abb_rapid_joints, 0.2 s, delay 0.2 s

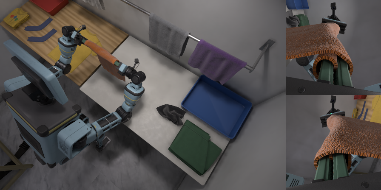R joints 86 13 -3 89 104 -88 -148, 561 -109 378, -1 100 0, 38 0 -93, 3. L joints 86 12 -4 91 101 -85 -147, 561 94 379, 2 -100 0, -37 -1 93, 3. Torso joints 357. Base. Camera 255 -642 1267, 25 25 -94, 61 -79 -5
T_ROB_R: MoveAbsJ [86.1,13.0,-3.1,88.9,103.5,-87.7,-148.4], vmax, fine, tool0;
T_ROB_R: g_MoveTo 3.5;
T_ROB_L: MoveAbsJ [85.6,12.1,-4.4,90.9,101.0,-84.9,-146.9], vmax, fine, tool0;
T_ROB_L: g_MoveTo 3.5;
Set_torso [356.7];
Set_base [0.0,0.0,0.0];

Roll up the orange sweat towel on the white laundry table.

T_ROB_R: MoveAbsJ [78.2,14.4,-1.3,102.0,104.2,-86.1,-142.2], vmax, fine, tool0;
T_ROB_R: g_MoveTo 5.7;
T_ROB_L: MoveAbsJ [78.1,13.4,-3.1,103.5,101.6,-83.6,-141.0], vmax, fine, tool0;
T_ROB_L: g_MoveTo 5.4;
Set_base [0.1,0.0,0.0];
